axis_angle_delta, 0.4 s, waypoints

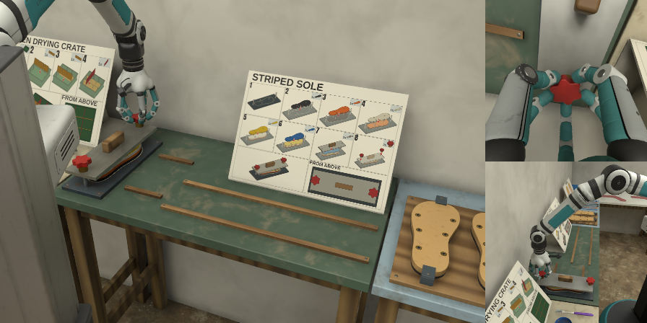R 718 -107 97, 0 0 -100, 91 41 0, 39, tips 0 -26 146, 26 -9 146, 18 23 147, -17 23 146, -26 -8 146. Base. Camera -644 -378 767, 85 -3 -52, -2 -100 1

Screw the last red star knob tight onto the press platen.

position: 0.0 0.0 0.0; rotation: 0.00 0.00 -1.00 47.2; gripper: 2.5; thumb: 0.0 0.9 -0.4; index: -1.1 0.5 -0.5; middle: -1.0 -1.0 -0.6; ring: 0.9 -1.0 -0.6; little: 1.1 0.4 -0.5
base: 0.0 0.0 0.0
